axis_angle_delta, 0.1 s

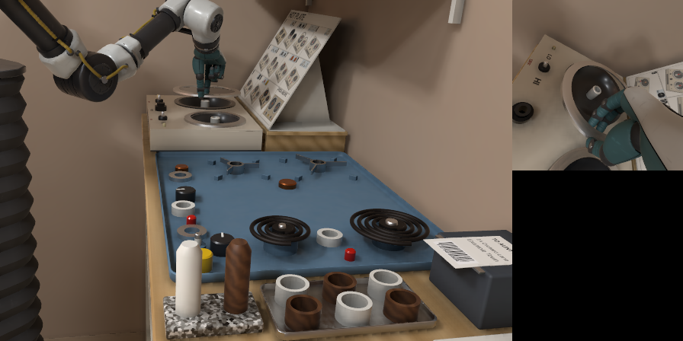R 608 -151 114, 1 3 -100, 84 54 2, 12, tips 14 33 124, 23 61 125, 6 61 125, -10 43 56, -22 42 51. Base. Camera -422 -1060 369, 78 54 -32, 59 -81 6

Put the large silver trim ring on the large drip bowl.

position: 2.6 1.9 -0.9; rotation: 0.05 -0.09 0.99 4.5; gripper: 0.0; thumb: 0.1 1.1 -0.3; index: -0.1 -0.6 -0.2; middle: 0.0 -0.6 -0.3; ring: 0.0 0.0 0.0; little: 0.0 0.0 0.0
base: 0.0 0.0 0.0
